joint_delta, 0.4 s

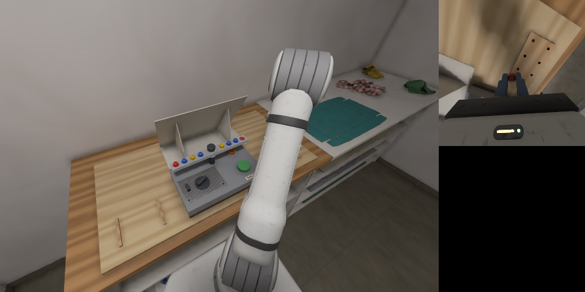R joints 49 30 94 0 56 10, 425 -428 127, 0 -1 -100, -86 -51 0, 17. Torso joints 504. Base. Camera -4 110 660, 64 -35 -69, -48 -88 0

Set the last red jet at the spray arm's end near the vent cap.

R410417573502513588492
